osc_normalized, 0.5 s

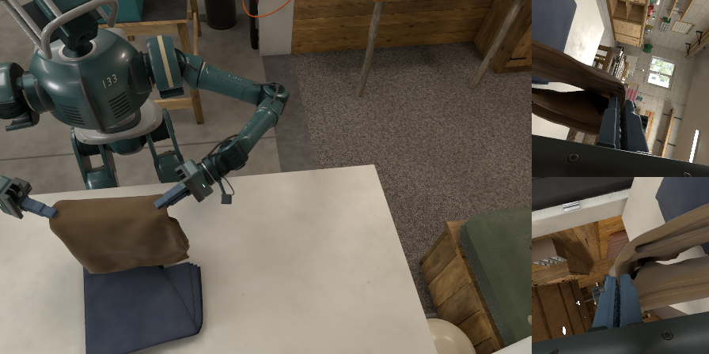R 439 -119 287, 53 81 -25, -15 -21 -97, 4. L 483 129 279, 31 -93 -20, 6 -19 98, 4. Base. Camera 1024 226 1086, -55 17 -82, 29 96 0

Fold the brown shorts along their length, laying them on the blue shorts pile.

[-0.004, -0.001, -0.004, 0.000, 0.000, 0.000, 1.00, -0.005, -0.001, -0.001, 0.001, 0.001, -0.011, 1.00, 0.000, 0.000, 0.000]
